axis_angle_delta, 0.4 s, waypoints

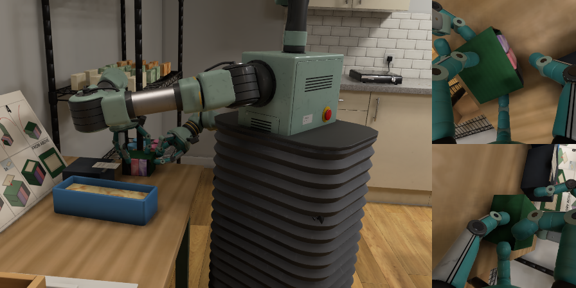R 374 215 822, 5 86 -52, 71 33 62, 10, tips 0 1 146, 16 10 108, -17 9 108. L 416 283 845, -19 -15 -97, -62 78 0, 76, tips 0 46 146, 40 -23 147, -39 -23 146. Base. Camera -595 983 1258, 65 -70 -29, -73 -69 4

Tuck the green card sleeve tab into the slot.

right position: 0.3 0.1 -0.4; rotation: -0.50 -0.39 -0.77 0.1; gripper: 1.1; thumb: 0.0 0.2 -0.1; index: 0.0 0.0 0.0; middle: 0.0 0.0 0.0
left position: 0.0 0.0 -0.4; rotation: 0.62 -0.73 -0.28 1.8; gripper: 7.5; thumb: 0.0 0.0 0.0; index: -0.1 0.0 -0.1; middle: 0.2 0.0 0.1
base: 0.0 0.0 0.0
